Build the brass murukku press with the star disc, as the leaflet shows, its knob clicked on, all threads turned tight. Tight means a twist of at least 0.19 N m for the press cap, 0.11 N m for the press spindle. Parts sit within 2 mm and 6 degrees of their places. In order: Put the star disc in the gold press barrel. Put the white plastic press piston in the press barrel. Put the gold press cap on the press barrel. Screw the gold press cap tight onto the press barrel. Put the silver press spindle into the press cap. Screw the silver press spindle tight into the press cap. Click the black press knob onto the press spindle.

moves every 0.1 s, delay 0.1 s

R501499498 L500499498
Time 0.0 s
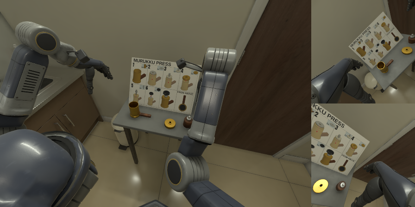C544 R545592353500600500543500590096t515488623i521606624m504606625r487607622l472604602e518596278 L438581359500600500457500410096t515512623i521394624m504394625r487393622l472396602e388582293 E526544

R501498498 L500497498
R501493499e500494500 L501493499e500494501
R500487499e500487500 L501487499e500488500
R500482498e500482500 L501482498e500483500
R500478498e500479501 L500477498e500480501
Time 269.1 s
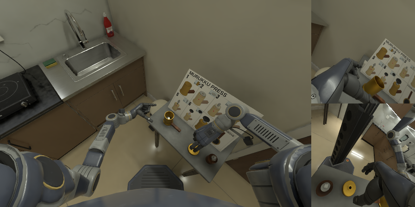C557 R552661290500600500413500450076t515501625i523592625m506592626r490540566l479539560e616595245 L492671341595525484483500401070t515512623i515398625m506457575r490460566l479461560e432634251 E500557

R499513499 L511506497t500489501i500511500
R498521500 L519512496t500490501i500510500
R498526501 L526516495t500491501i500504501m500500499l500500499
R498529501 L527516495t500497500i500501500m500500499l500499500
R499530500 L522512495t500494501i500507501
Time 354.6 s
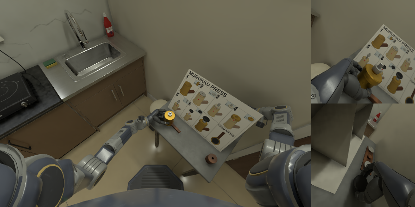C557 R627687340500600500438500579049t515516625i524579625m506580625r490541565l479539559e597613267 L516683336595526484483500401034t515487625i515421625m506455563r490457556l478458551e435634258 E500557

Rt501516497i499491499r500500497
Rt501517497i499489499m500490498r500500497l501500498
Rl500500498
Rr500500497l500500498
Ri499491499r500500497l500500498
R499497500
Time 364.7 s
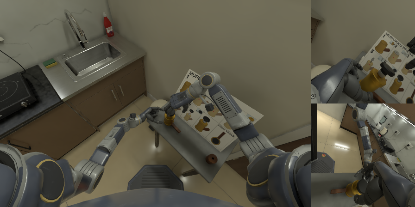C557 R526646323500600501401500483067t515506624i524587625m506587625r490540566l478539559e588620269 L502678339595526484483500401049t515497624i515409626m506457574r490459566l478461559e433634253 E500557

R518493469 L470478504
R511496481 L473477503
L480481503
R500500498 L488487502
hold
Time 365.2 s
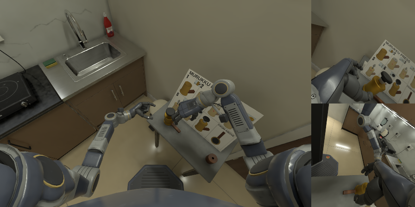C557 R531644315500600500401500483067t515506624i524587625m506587625r490540566l478539559e588622261 L490668341595526484483500401049t515497624i515409626m506457574r490459566l478461559e432634250 E500557

hold
hold
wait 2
R500500499 L501499499
hold
hold
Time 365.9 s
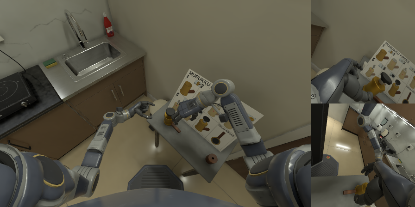C557 R531644315500600500402500483067t515506624i524587625m506587625r490540566l478539559e588622260 L490668341595525484483500401049t515497624i515409626m506457574r490459566l478461559e432634250 E500557

R500500498
hold
hold
hold
hold
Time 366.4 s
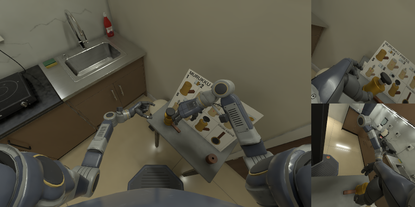C557 R531644314500600500401500483067t515506624i524587625m506587625r490540566l478539559e588622260 L490668341595525484483500401049t515497624i515409626m506457574r490459566l478461559e432634250 E500557

hold
hold
hold
hold
hold
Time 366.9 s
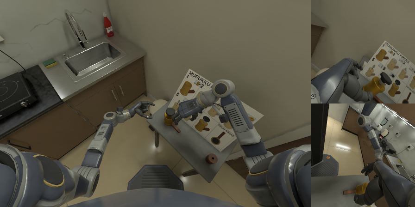C557 R531644314500600500402500483067t515506624i524587625m506587625r490540566l478539559e588622260 L490668341595525484483500401049t515497624i515409626m506457574r490459566l478461559e432634250 E500557

done
